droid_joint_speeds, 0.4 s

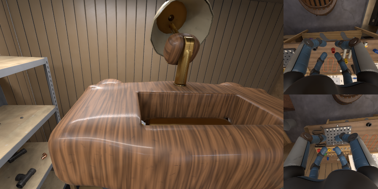R joints 79 63 -100 127 63 -99 8, 499 -342 359, 0 0 -100, 76 64 0, 46, tips 0 -33 179, 32 0 179, 0 32 179, -32 0 179. L joints 76 37 -118 123 33 -101 7, 435 155 198, 0 1 -100, -68 74 1, 45, tips 0 33 179, 33 0 179, 0 -32 179, -33 0 179. Torso joints 677. Base. Camera -387 171 1127, 92 -10 -39, -8 -100 5

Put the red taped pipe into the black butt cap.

[-0.03, 0.00, 0.01, -0.01, 0.00, -0.01, 0.02, 0.77, 0.000, 0.000, 0.000, 0.000, 0.000, 0.000, 0.000, 0.000, 0.000, 0.000, 0.000, 0.000, 0.01, 0.01, 0.00, -0.01, 0.02, 0.02, -0.02, 0.77, 0.000, 0.000, 0.000, 0.000, 0.000, 0.000, 0.000, 0.000, 0.000, 0.000, 0.000, 0.000, 0.000, 0.113, 0.130, -0.003]
